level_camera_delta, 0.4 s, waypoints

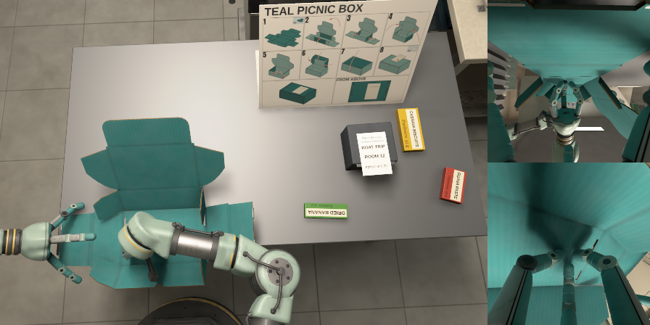R -273 994 50, -28 96 0, -95 -28 15, 16, tips 0 -16 146, 14 8 147, -13 8 146. L -393 963 51, 85 53 5, -32 42 85, 142, tips 0 108 127, 95 -55 129, -96 -55 129. Base. Camera 1016, 0 97 25, 100 0 0

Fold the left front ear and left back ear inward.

R511490500499500501503t500495502i500500499m500500500 L499501500500500500500t500501499i500500500m500500500 B500500500
